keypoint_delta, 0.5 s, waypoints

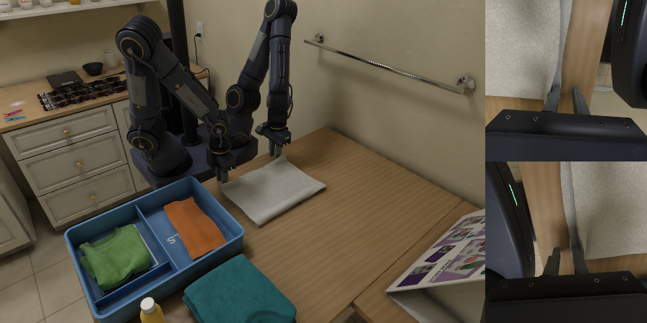R -73 705 819, 0 100 0, 59 -1 -80, 22. L 121 706 965, 0 100 -1, -60 1 80, 22. Base. Camera 733, 0 61 79, 100 0 0

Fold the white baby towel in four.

R495490505497500505502500498 L496490505497500505502501498 B500500500
